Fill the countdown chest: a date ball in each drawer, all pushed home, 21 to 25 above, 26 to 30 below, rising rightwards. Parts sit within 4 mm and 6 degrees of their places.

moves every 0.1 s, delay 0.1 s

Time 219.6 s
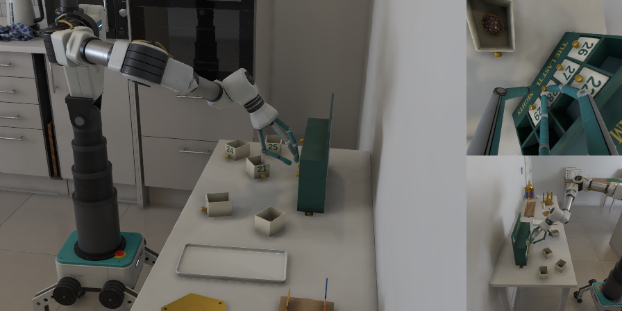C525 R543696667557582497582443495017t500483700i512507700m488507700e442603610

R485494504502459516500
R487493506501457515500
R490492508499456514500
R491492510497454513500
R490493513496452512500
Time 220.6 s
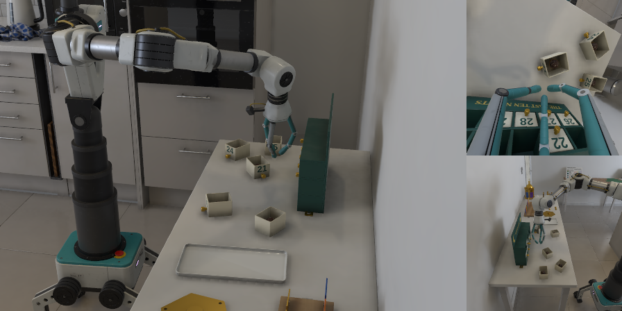C525 R530693674500596527534474590015t500486700i512507700m488507700e448597618

R488502513497450501500e520509527
R489509512498453501500
R493515508499463500500
R495518505499475500500
R497514502
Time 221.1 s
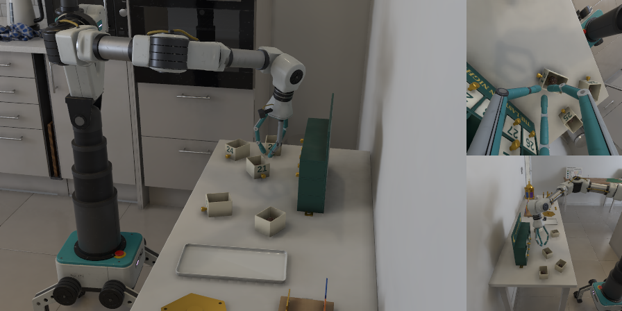C525 R525696678483597518472478593015t500486700i512507700m488507700e455601628

R498507501
hold
hold
R494503502
R489507502500499499500
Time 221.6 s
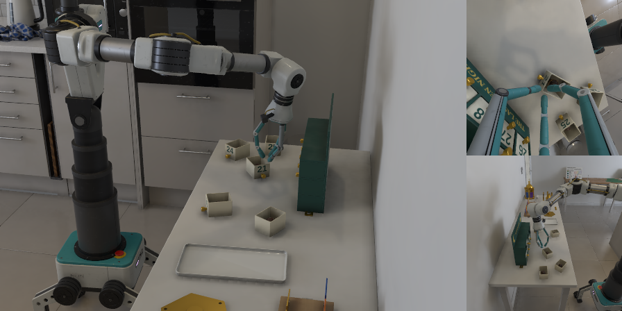C525 R525699678482597517466478591015t500486700i512507700m488507700e456604630

R485511501
R485512501
R488513501
R492514502
R495514501
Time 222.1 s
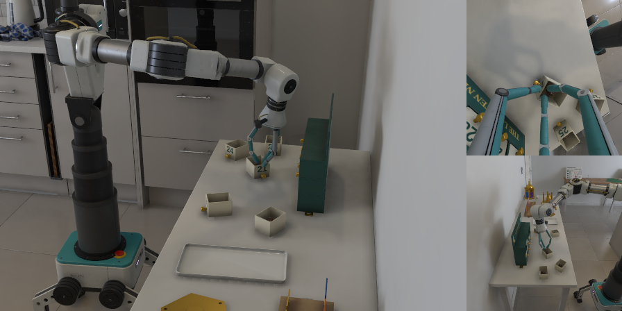C525 R520704678483597516465478591015t500486700i512507700m488507700e454605626

R497513501e502505503
R499508500e502504503
hold
R499501501
hold
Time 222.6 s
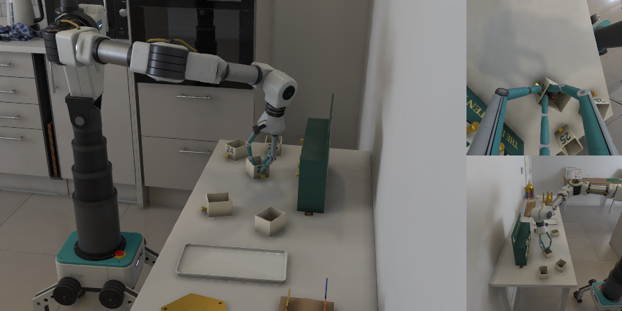C525 R519708678483597517465478591014t500486700i512507700m490507699e454607626

Rm497499501
Ri501500500
Rt500506500i496497500m503497501
Rm503497500
Rt500506500i496497500m504496500
Rt500500499i495497500m505497500
Ri495497500m501499500
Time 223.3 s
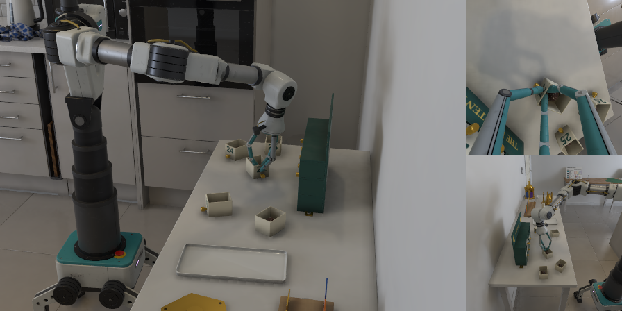C525 R519709678483597517465478591005t500491700i508505700m493505700e454607626

Ri495497499
Rt500517494i481489490m519488490
Rt500533485i463479476m539478476
Rt500544476i451471462m551470461
Rt500541477
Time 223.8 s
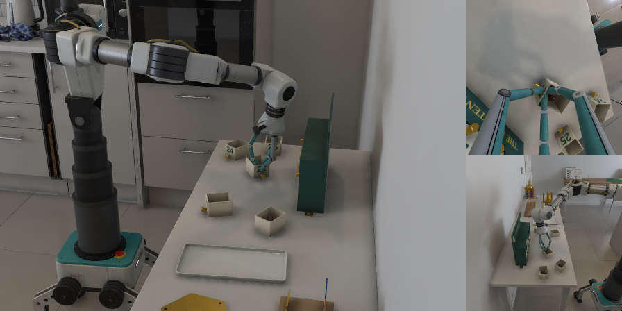C525 R519709678483597517465478591000t500493698i503503699m496503699e454607626

R499495501500501499500m550470462
R498488501502502496500t500539479
R497479501503508494500
R496471502503518493500
R497468507503531494500e481479476
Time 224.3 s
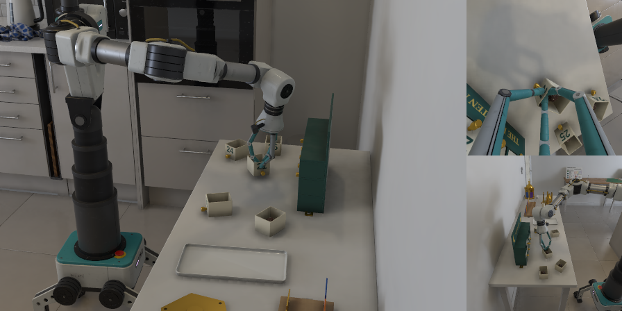C525 R519706678486597518467478592000t500495697i502504699m496503699e452605623

R499468515502542496500
R501471521502550498500
R502475526502553499500
R503479527502555500500e496480500
R503481528502555499500e501479506
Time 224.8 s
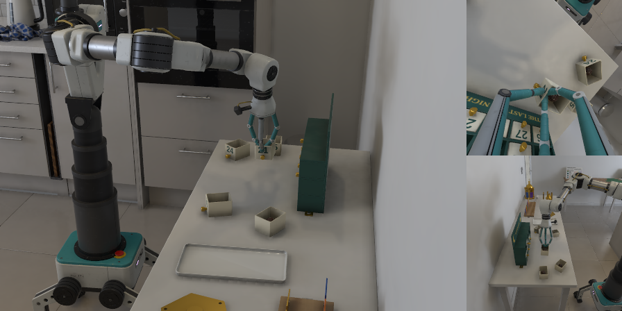C525 R521694684505597523521476595000t500495697i502504699m496503699e446596616

R504482529502556499500e505478512
R503483530502556498500
R505482530502556499500
R507481530502556499500
R513482528503555499500e519488533
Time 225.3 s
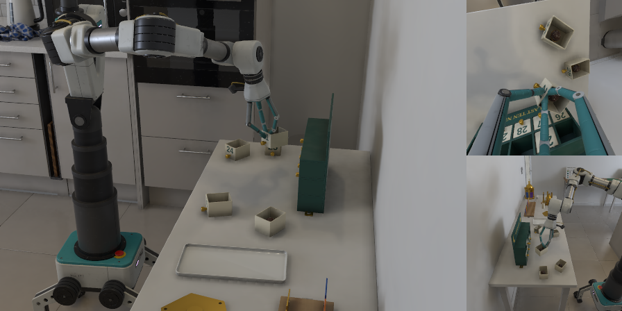C525 R524687695522597514582474551000t500495697i502504699m496503699e448588621

R521483523505553499500e519491534
R527487514506544499500
R530491506506530499500
R525496500505516499500
R515497498503507499500
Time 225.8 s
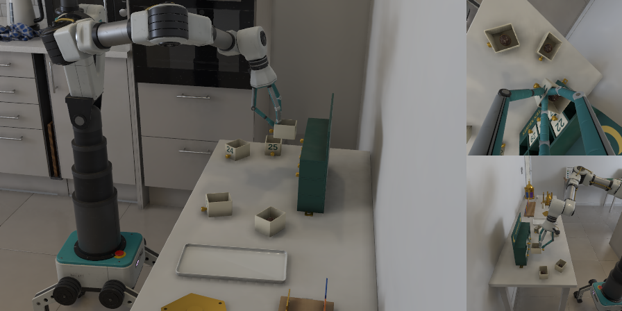C525 R533681703528596503595473487000t500495697i502504699m496503699e455584634

R506498499
hold
hold
hold
R497501502496500494500
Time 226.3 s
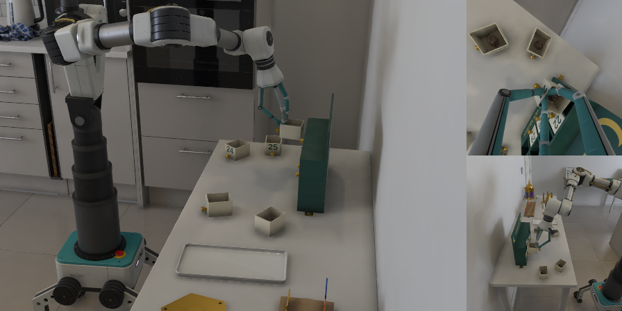C525 R537681702529596503594473480000t500495697i502504699m496503699e456586635

R495503504493500489500
R494504505491499487500
R494503505493499488500e501498503
R496501503495499492500
hold
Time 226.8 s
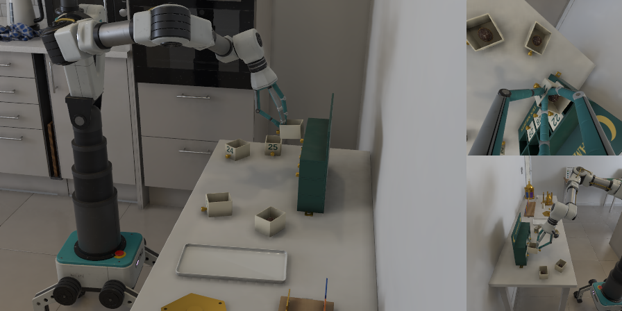C525 R536682702540592496590460484000t500495697i502504699m496503699e456585635

R498499501498499498500
R499499501499499500500
R500498500500499502500
R501496500502499505500
R502494499504499510500
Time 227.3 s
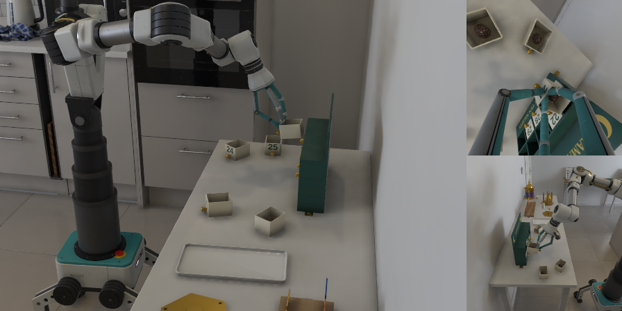C525 R536682702543590494589457486000t500495697i502504699m496503699e456584636

R503493498506499512500
R503494499505499510500
hold
hold
hold
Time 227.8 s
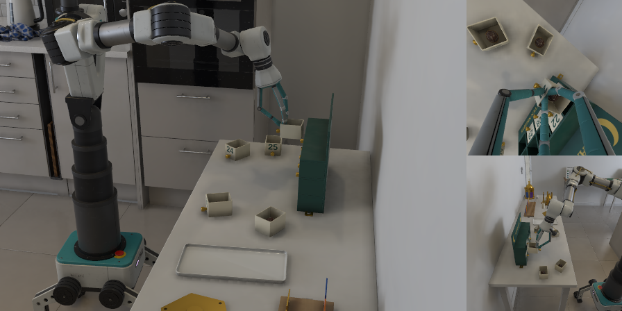C525 R537681702531595500594469485000t500495697i502504699m496503699e456584636

hold
hold
R497501503496500496500
R496502504492500493500
R495503505490500492500e504494512
R496502504492500493500
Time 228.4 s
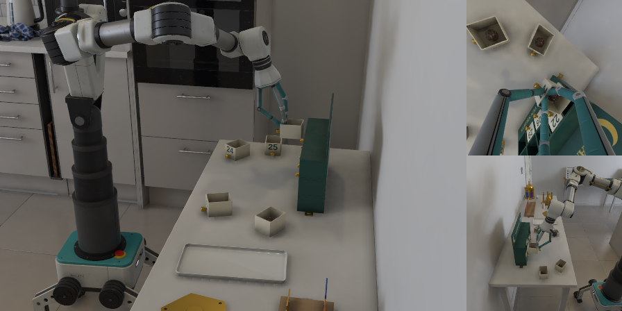C525 R537681702534594497593466486000t500495697i502504699m496503699e456584637

hold
hold
R499498501500500501500
R500497500503500502500
R502497500506501503500
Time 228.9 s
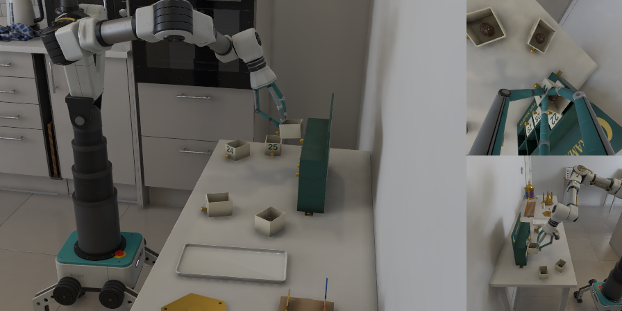C525 R536682702539592491591460488000t500495697i502504699m496503699e457582639

R504498499507503502500
R506499500506504500500
R506501502503505497500
R505501503
R503502503499503497500
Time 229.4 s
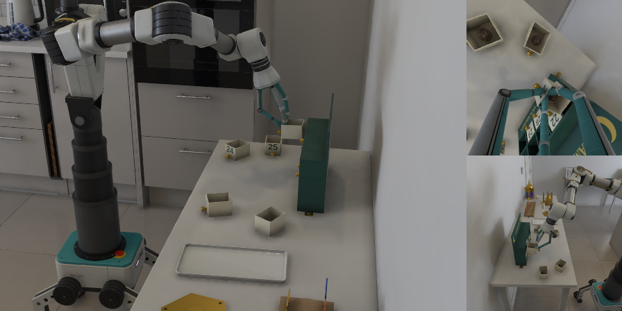C525 R538682702537593497591463482000t500495697i502504699m496503699e457584637

R502503505
R501506506
R502504505500500500500
R503501502500500502500
R507495497502498507500
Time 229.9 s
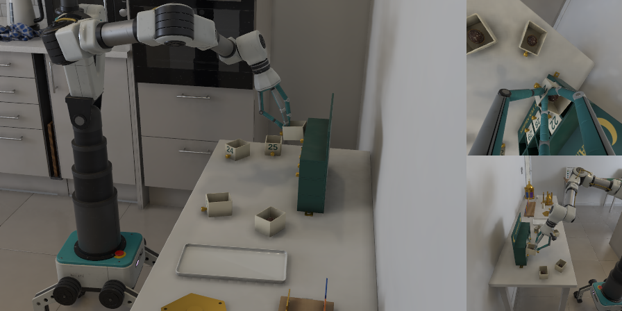C525 R540684704539592495590461480000t500495697i502504698m496503699e458586639

R510491494503496511500e502498506
R514490491503492511500
R515492489502489507500
R512495491501491503500
Ri454471464
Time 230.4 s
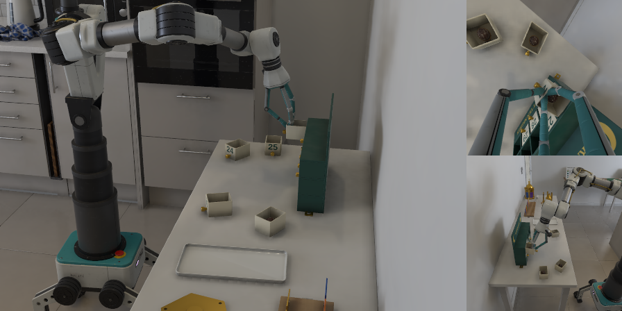C525 R543682703528596501595472486000t500494697i501503698m496502699e459585641

hold
R499497500
hold
hold
R493498502
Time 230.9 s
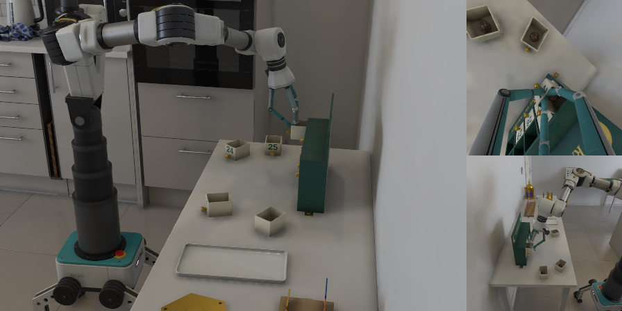C525 R545681700527596502596473490000t500495697i501504698m496503699e459586640

R487498503
R481497504500501500500
R479497504499502499500
R481497505499504498500
R484498506499505497500
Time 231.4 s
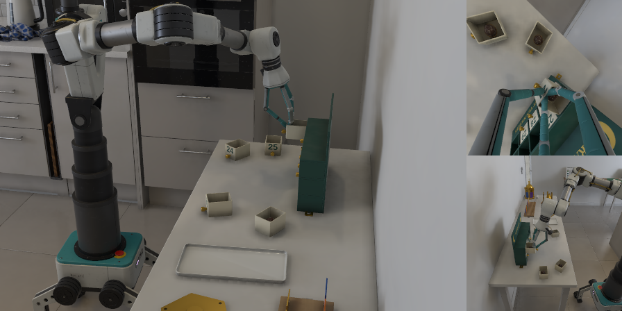C525 R540681701528596502596473489000t500495697i501504698m496503699e457585638

hold
R494499503
R498499502500501499500
hold
hold
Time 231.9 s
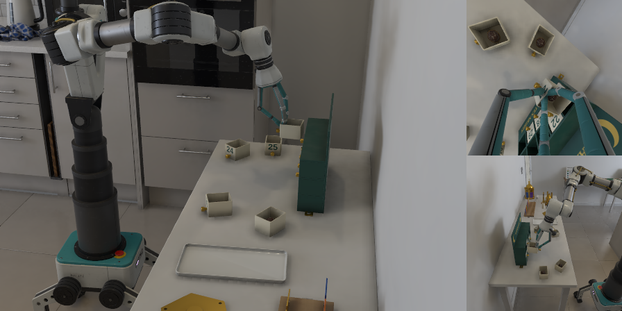C525 R537681702530595500594470485000t500495697i501504698m495503699e456584636

hold
R500496501500500507500
R501494501501499513500e508501516
R503493501501499516500e510502521
R501495502501498514500
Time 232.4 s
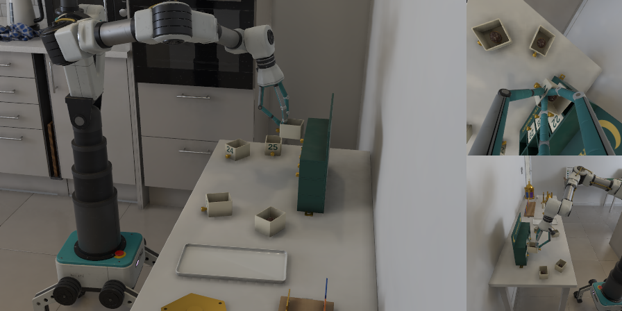C525 R537680702525597500596475485000t500495697i501504698m495503699e457584638

R500496503500498509500
hold
hold
R499498502499499500500
R499499501499499497500
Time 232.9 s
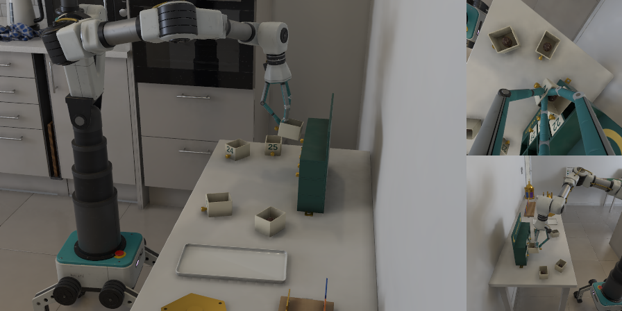C525 R536680702512599501598488487000t500495697i501504698m495503699e459584644

R498500501498498493500
R496502501498498488500
R495504501498498485500
R495503501499499488500
hold
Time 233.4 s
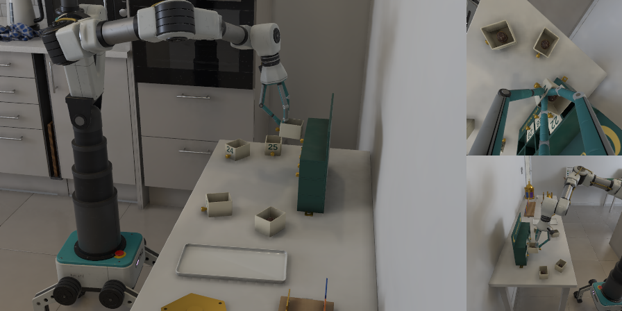C525 R537680702523597499597477490000t500495697i501504698m495503699e458583640

R499499502500500497500
hold
hold
hold
R500497500501500506500
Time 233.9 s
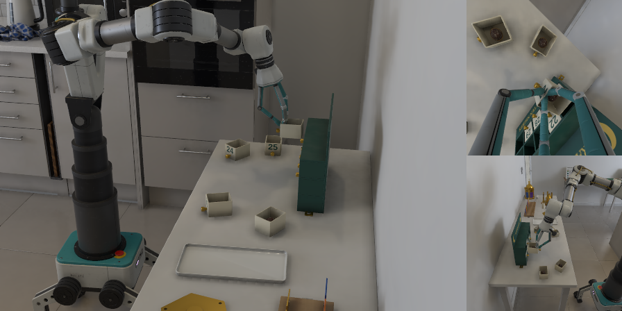C525 R537681702529596499595471490000t500495697i501504698m495503699e457582638

R501496500502500511500
R501495500503500513500e507505512
R500496501502500511500
hold
hold
